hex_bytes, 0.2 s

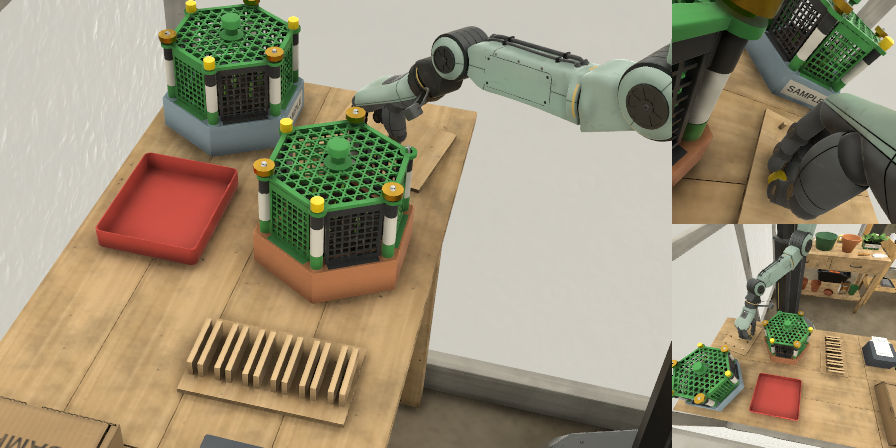R 95 1004 1307, 0 100 0, -77 0 64, 8, tips 19 42 148, 31 69 150, 8 70 149, -13 49 75. Camera 1038, 2 67 75, 100 -3 0

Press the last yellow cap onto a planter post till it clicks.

81B7E369C800800800FFF8008008007F77E57EE7FA7F27F88008007E9
